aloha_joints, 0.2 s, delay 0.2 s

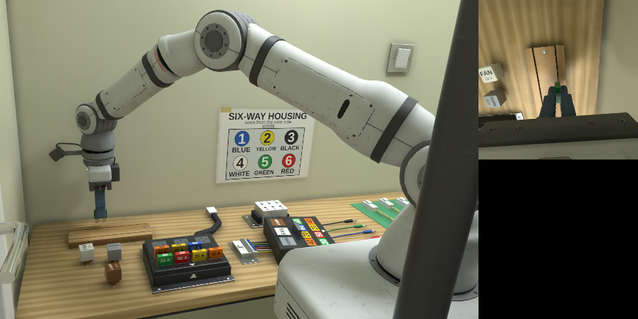R joints -41 62 63 0 55 -49, 584 453 60, -1 -1 -100, 100 1 -1, 8. Torso joints 548. Base. Camera -356 488 488, 89 -36 -30, -35 -93 7
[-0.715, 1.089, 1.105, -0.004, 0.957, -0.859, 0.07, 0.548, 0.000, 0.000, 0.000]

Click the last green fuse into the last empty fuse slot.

[-0.703, 0.859, 1.396, -0.004, 0.898, -0.870, 0.00, 0.548, 0.000, 0.000, 0.000]
